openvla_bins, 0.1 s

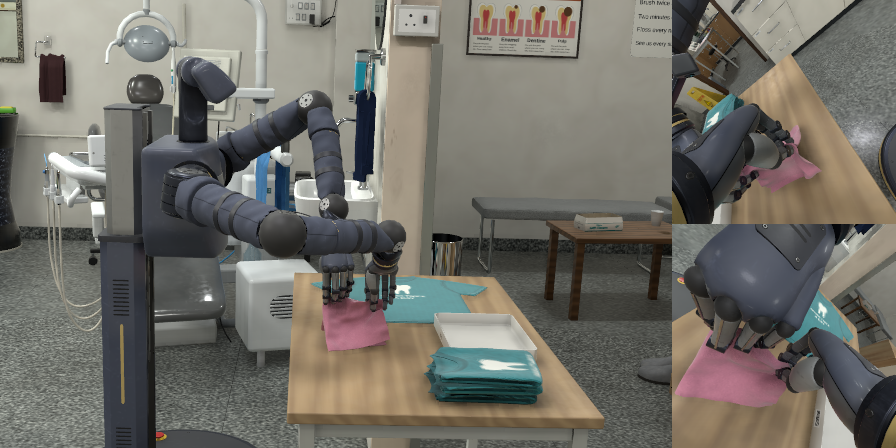R 88 195 2068, -3 98 21, -10 -21 97, 0, tips 16 43 122, 22 55 126, 5 53 125, -13 47 122, -27 49 110. L -18 175 2055, -4 98 21, -10 -22 97, 0, tips 16 -39 124, 22 -52 126, 3 -52 125, -12 -47 122, -28 -49 110. Base. Camera 705, 3 -98 -21

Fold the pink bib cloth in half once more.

129 122 129 128 128 128 0 128 128 128 128 128 128 128 128 128 128 128 128 128 128 128 129 122 130 128 128 128 0 128 128 128 128 128 128 128 128 128 128 128 128 128 128 128 128 128 128
